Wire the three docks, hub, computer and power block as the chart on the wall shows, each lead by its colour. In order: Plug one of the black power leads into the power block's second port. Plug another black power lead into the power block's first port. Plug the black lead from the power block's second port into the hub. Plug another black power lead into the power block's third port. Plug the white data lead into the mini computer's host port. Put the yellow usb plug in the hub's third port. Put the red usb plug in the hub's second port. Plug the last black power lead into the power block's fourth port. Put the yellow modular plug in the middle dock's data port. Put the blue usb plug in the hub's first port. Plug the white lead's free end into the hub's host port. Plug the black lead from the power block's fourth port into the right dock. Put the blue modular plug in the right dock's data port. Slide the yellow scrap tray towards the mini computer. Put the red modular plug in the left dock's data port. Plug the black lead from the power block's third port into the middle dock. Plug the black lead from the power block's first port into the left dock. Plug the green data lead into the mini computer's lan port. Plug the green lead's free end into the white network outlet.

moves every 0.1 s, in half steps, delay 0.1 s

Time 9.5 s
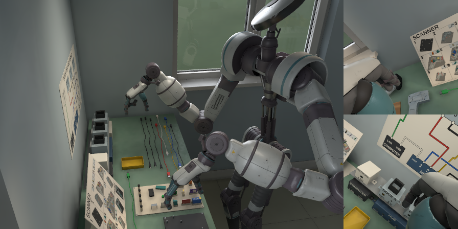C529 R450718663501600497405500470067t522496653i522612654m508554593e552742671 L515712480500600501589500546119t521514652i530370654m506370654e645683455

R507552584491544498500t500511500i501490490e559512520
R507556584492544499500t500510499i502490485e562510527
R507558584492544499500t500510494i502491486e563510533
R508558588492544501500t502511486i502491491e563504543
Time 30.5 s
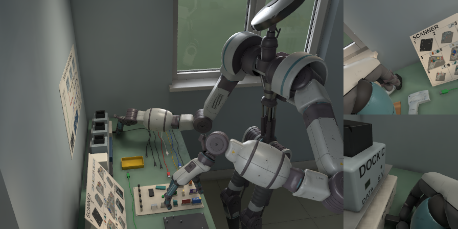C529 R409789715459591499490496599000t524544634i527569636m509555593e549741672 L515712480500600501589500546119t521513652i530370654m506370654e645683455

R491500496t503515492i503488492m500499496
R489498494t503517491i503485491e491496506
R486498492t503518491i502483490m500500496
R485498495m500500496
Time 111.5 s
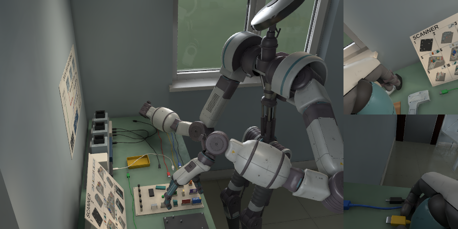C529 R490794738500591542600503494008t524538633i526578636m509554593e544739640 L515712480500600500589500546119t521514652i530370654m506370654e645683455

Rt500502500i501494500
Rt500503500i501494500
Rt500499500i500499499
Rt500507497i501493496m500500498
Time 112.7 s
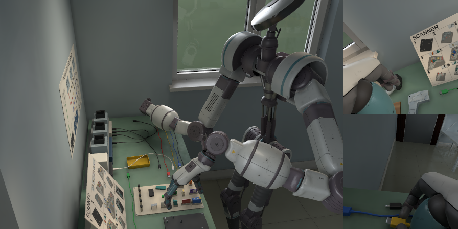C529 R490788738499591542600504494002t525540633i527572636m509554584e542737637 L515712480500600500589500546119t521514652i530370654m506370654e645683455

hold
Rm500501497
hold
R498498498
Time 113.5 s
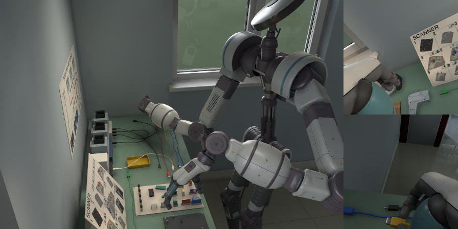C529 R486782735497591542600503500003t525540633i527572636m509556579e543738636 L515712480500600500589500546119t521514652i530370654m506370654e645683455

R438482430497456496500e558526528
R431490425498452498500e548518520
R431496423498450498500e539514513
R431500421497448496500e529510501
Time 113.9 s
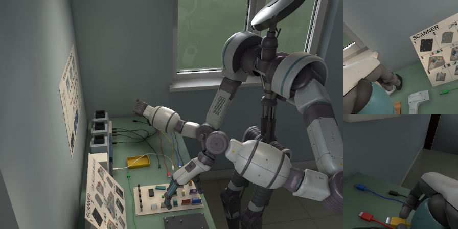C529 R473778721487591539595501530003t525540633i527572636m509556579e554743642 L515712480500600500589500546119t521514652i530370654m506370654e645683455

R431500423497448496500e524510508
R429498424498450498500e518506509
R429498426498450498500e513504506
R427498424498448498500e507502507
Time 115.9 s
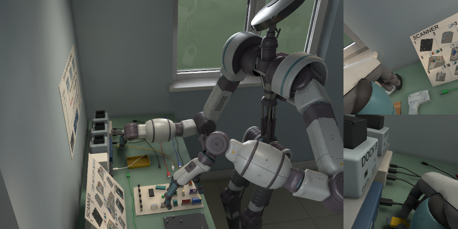C529 R421788671465594507505495600003t525540633i527572636m509556579e551742666 L515712480500600501589500546119t521514652i530370654m506370654e645683455

R477494494499494508500
R475494495
R481498495
R485500497
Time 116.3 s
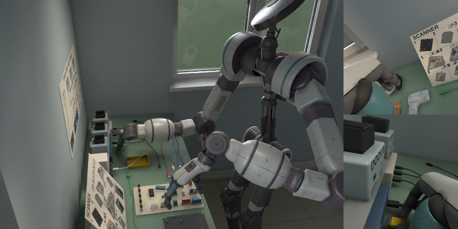C529 R417788671462592505503495600003t525540633i527572636m509556579e550742666 L515712480500600500589500546119t521514652i530370654m506370654e645683455

R489500498
R491498498
R493498497
hold
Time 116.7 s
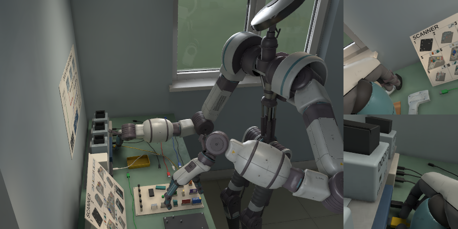C529 R415787670462592505503495600003t524540633i527572636m509556579e548741665 L515712480500600500589500546119t521514652i530370654m506370654e645683455

R496500499
R493500497
R491500498
R489500496
R489500496
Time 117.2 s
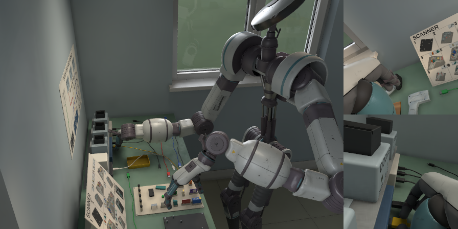C529 R414787670462592505503495600003t523541633i527572636m509556579e547741665 L515712480500600500589500546119t521514652i530370654m506370654e645683455

hold
hold
R498500500t503509496i502490495
R502500502t501500500i500499500
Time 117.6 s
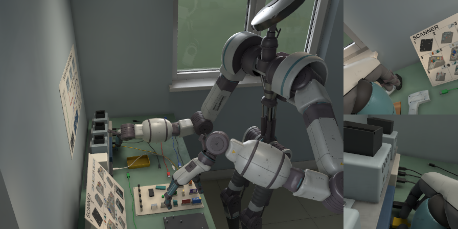C529 R414787670462592506503495600003t522541633i527572636m509556579e547741664 L515712480500600500589500546119t521514652i530370654m506370654e645683455

Rt500499500i500501500
R502502502502500500500
R509500502510492500500t500499500i500501500
R515500503518486501500t500498500i500502500
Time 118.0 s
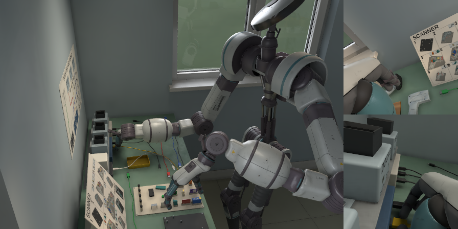C529 R414787670462592506503495600004t522540633i527573636m509556579e547741665 L515712480500600501589500546119t521514652i530370654m506370654e645683455

R519508505522482500500t500496500i500504500
R517514503521482502500t500497500i499504500m500500501
R513516504513488502500t501499500i499504499m500499506
Rt501501500i499502499m500498509
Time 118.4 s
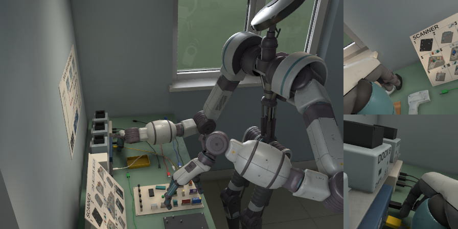C529 R417789671461591514492481598009t522537633i527577636m509556579e552742670 L515712480500600501589500546119t521514652i530370654m506370654e645683455

Rt501502500m500499509
R500500500500500500500m500500507
Rm500501505
hold
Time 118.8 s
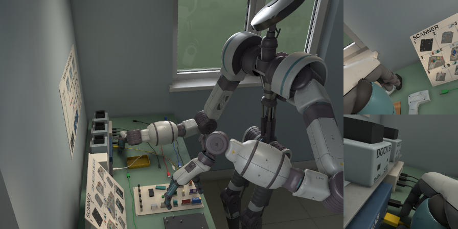C529 R418790671460590515490479597008t523538633i526579635m509554590e553743671 L515712480500600501589500546119t521514652i530370654m506370654e645683455

R500500498t501503500i501497500
R502502498t501504500i501495500
R502504498
Rt500503500i500495500
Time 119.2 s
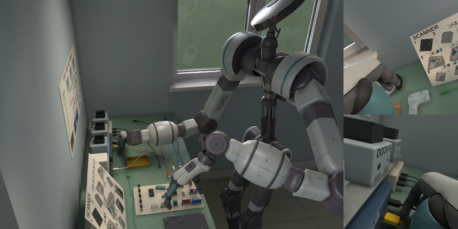C529 R418790671460590515490479597005t524540633i527576635m509555592e553743671 L515712480500600500589500546119t521514652i530370654m506370654e645683455

Ri500495500
Rt500502500i501495500
R498498500t500503500i501495500
R494498499t500501499i500498499
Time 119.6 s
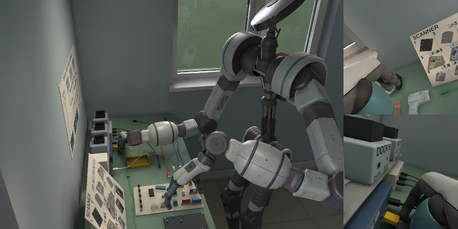C529 R418790671460590515490479597000t524543633i527570636m509555592e553743671 L515712480500600500589500546119t521514652i530370654m506370654e645683455

R491496498t501507497i501493496m500500497
R489496498t502512494i502488493m500499496
R487498496t503516492i503484491
R485498495t503517491i503483490m500500496
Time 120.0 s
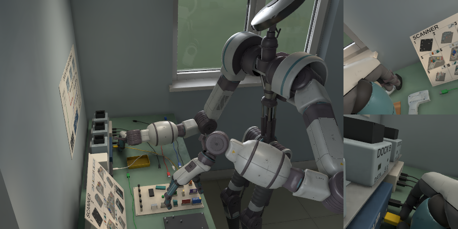C529 R418789671460590515490479597000t523545632i527569635m509555590e553743670 L515712480500600500589500546119t521514652i530370654m506370654e645683455

R482498491t504516492m500500496
R479498488i502482490m500500496e479490496
R483500487502500498500m500500496e481492495
hold
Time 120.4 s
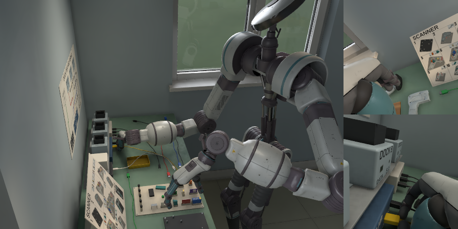C529 R416789671460590515491479597000t523547632i529570636m509554585e551742670 L515712480500600500589500546119t521513652i530370654m506370654e645683455

Rm500500496
hold
Rm500501497
R491500494500498500500t504512494i503484491m500501500
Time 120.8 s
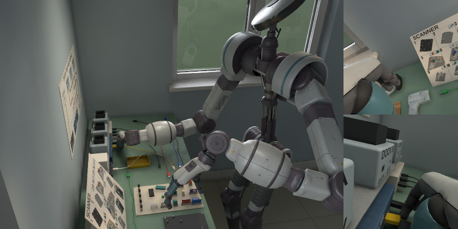C529 R416789671460590516492479597000t522548631i527570636m509554581e550742670 L515712480500600500589500546119t521514652i530370654m506370654e645683455

R500500498500500500500t503502499i501495496m500500505
R502500500t502491502i498508499m500498510
R500500498t501487503i497512499m500499510
R510494500502500498500t501486503i498513500m500501508
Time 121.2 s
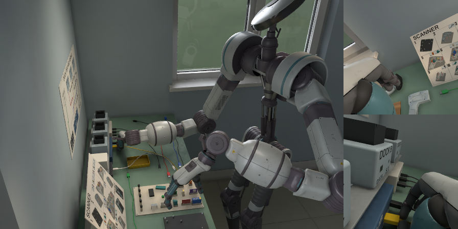C529 R417789671460590516492479597000t523546632i527571635m509554585e551742670 L515712480500600500589500546119t521514652i530370654m506370654e645683455

R531486504500504500500t501492500i499507500
R549468513498512500500t501498499i500502501
R561448521496526501500t500501499
R559440534494538501500i500499500
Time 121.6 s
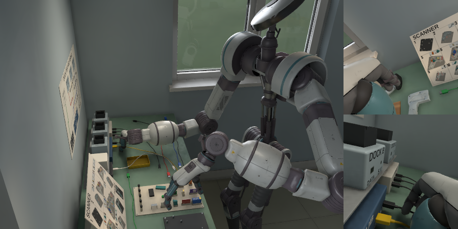C529 R422787672461590517495479598016t525533634i526583635m509555593e555743671 L515712480500600501589499546119t521513652i530370654m506370654e645683455

R560458552494548501500e509504482
R560482570494552501500e504502487
R556494581494552501500e500500488
R554498584494552501500e497500486
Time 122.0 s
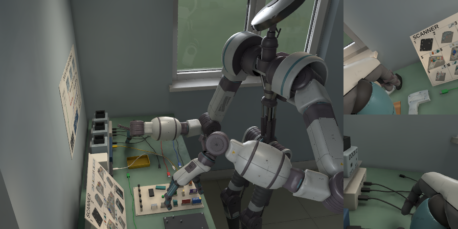C529 R435778682465591524525485596014t524534633i526582635m509555593e559745668 L515712480500600501589500546119t521514652i530370654m506370654e645683455

R554498584494552503500e492500489
R554500584494554503500e490500492
R554500584494554503500e489498494
R552500584495554505500
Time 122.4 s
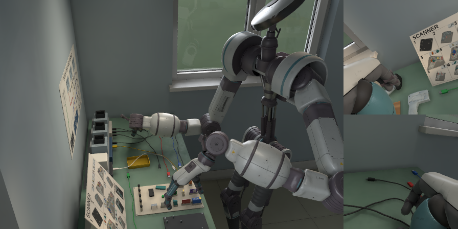C529 R447778700472591530557491581014t524534633i526582635m509555593e559745666 L515712480500600501589500546119t521514652i530370654m506370654e645683455

R552500584497552505500
R552502584497552505500
R552500584497552507500e477492486
R552504584499552506500e471492477
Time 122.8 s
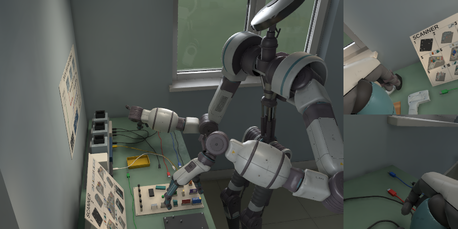C529 R458778717480591535583496556014t524534633i526582635m509555593e557744665 L515712480500600501589500546119t521514652i530370654m506370654e645683455

R554510582499552506500e465488476
R551524576501548504500e461488475
R538532562501540506500e455484466
R528542544501530504500e456484459
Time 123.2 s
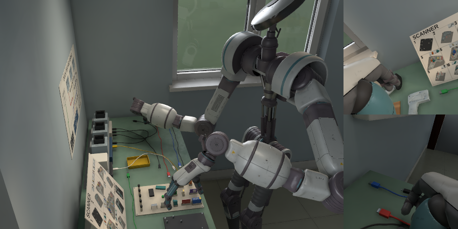C529 R469780734488591539597502524014t524534633i526582635m509555593e551742660 L515712480500600501589500546119t521514652i530370654m506370654e645683455

R519540527500520502500e466486470
R511528514502512500500
R505514507
R502504502502502500500
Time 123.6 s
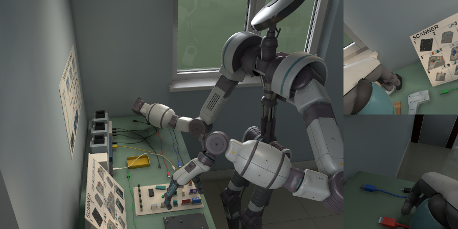C529 R473788740493591540600504509014t524534633i526582635m509555593e544740654 L515712480500600501589500546119t521513652i530370654m506370654e645683455

hold
hold
R501502506
R502508512500498500500
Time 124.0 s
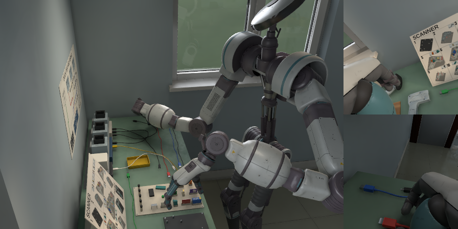C529 R474788741494591541600504508014t524534633i526582635m509555593e544740654 L515712480500600500589500546119t521514652i530370654m506370654e645683455

R504514520
R504518522500496502500
R504520520
R502522512
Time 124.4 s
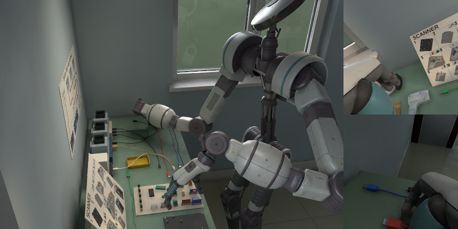C529 R474791744493591541599504509014t524534633i526582635m509555593e545740657 L515712480500600501589500546119t521513652i530370654m506370654e645683455

R499516506
R498512502
R498508500
hold
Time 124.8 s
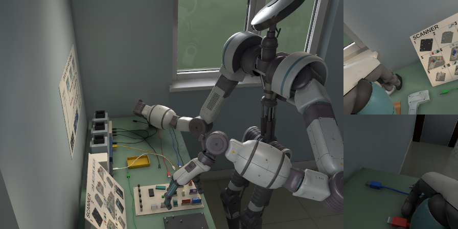C529 R474794746492591541599504510014t524534633i526582635m509555593e545740658 L515712480500600501589500546119t521514652i530370654m506370654e645683455

hold
hold
R500500500i500499500
R500498500500500500500t500503500i501495500
R498498500
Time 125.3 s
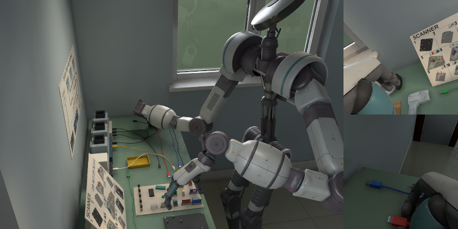C529 R474794746492591541599505510013t524535633i526582635m509555593e545740658 L515712480500600501589500546119t521513652i530370654m506370654e645683455

Rt500504500i501495500
Ri500495500
Ri500495500
Rt499502500i500495500
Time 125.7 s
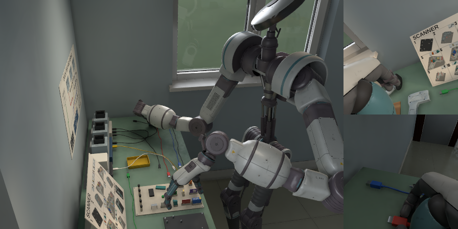C529 R474794746491591541599505510006t524539633i527575635m509555593e545740658 L515712480500600500589500546119t521513652i530370654m506370654e645683455

Rt500503500i501495500
Rt500502499i500498499
Rt501508496i501492495m500499497
R500498500t502515492i503486491m500499496
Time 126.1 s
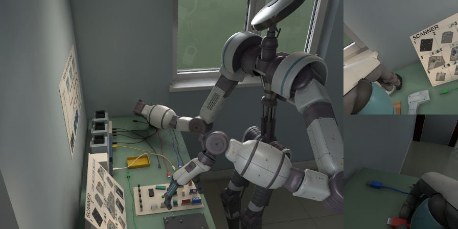C529 R474794746491591541599505510003t524540633i527572636m509555593e545740658 L515712480500600500589500546119t521514652i530370654m506370654e645683455

R500490500t502516492i503485491
R500480500t502518492i503483490m500500496
R500472500t502516493i503484491m500500496
R500468500t501511495i500488493m500500496
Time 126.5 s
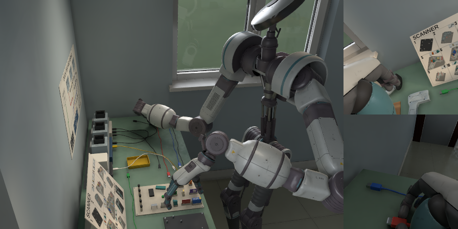C529 R474791746492591541599505510001t525541633i533571636m509554588e545740657 L515712480500600500589500546119t521514652i530370654m506370654e645683455

R500470498t502507497i496492496m500500496
R500480500m500500496
R500492500i501492496m500500496
Rm500500496
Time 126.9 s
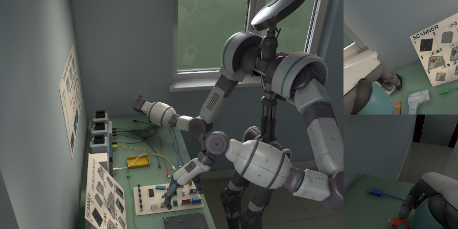C529 R474786746491591541599505510002t524540634i527572636m509554582e545740657 L515712480500600500589500546119t521514652i530370654m506370654e645683455

Rm500501497
hold
R500496498
R492482487500494500500
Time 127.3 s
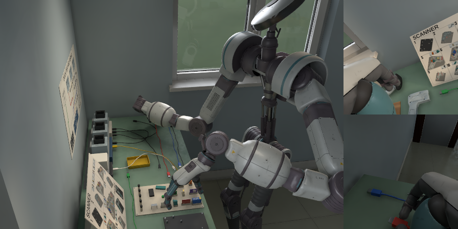C529 R474786746492591541599505510003t524540634i527572636m509555579e545740657 L515712480500600500589500546119t521514652i530370654m506370654e645683455

R482466471500488500500
R472462446500474498500
R462468426500462498500e531512472
R455480411499454496500t502511495i502490495m500501500e541514470
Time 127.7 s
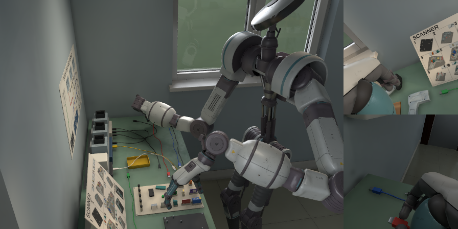C529 R470780738487591539597504523003t524540634i527572636m509555579e546741654 L515712480500600500589500546119t521513652i530370654m506370654e645683455

R450490405499450496500t502513494i502489494e539514470
R450496403499448496500t502514493i503487493e539512470
R450498403497448496500t502516492i503486491e538512475
R450496403498448498500t502518491i503484490e535510479
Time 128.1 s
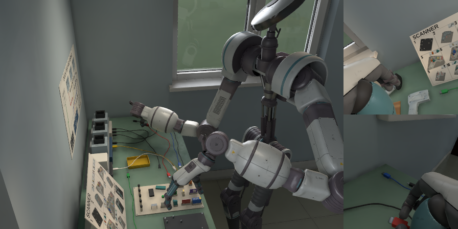C529 R459778718477592533584501555003t524540634i528571636m509556579e554743648 L515712480500600501589500546119t521514652i530370654m506370654e645683455

R450498405500448498500i502483490e534508486
R450498405500448498500t504519491
R448496404500448498500t504518491
R450500405499448496500
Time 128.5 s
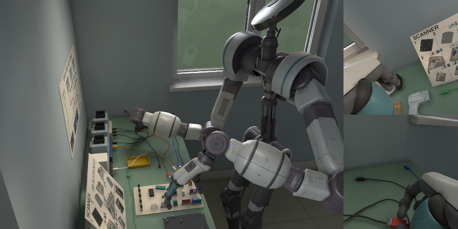C529 R448777698470593522559500581002t525541634i532571636m509556579e560745644 L515712480500600500589500546119t521514652i530370654m506370654e645683455

R448498406500448498500
R448496406500448498500e513506514
R446498406500448498500e504506554
R445504410502446498500e491504595
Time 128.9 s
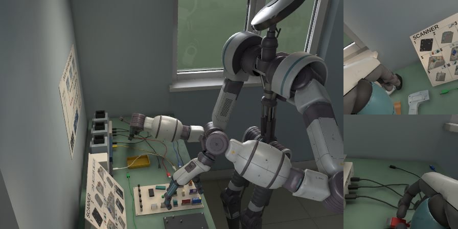C529 R438776678466593511526498597002t525541634i532571636m509556579e563745644 L515712480500600501589500546119t521514652i530370654m506370654e645683455

R442514417500448498500e476496614
R446532441500454498500e468488612
R451546464498464498500e470486583
R461546485498474498500e480490546
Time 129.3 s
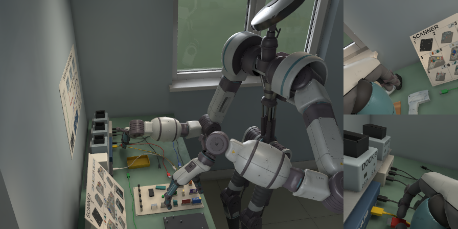C529 R426780663466594503493495600002t525541634i532571636m509556579e558745663 L515712480500600500589500546119t521514652i530370654m506370654e645683455

R473538495498482500500t503517491i498483489e490494522
R484520501e496498511
hold
R499502504498500500500t505516492i500484490
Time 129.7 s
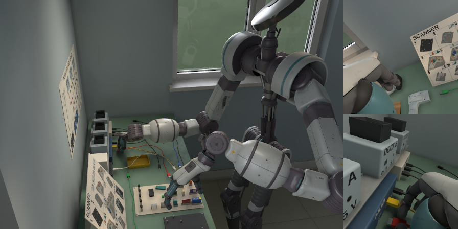C529 R421787661466594499482495598002t524541634i530571636m509556579e555743669 L515712480500600500589500546119t521514652i530370654m506370654e645683455

R500500502498500500500t505512494i499488493m500500499
Rt504508496i499492495m500500498
Rt502509495i501493496m500500499
hold
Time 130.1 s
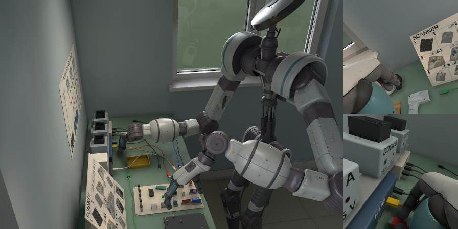C529 R421787661466594498482496598003t527540634i527571636m509556577e555743670 L515712480500600500589500546119t521514652i530370654m506370654e645683455

R502498502m500500501
R517500505
R538500507
R565502512
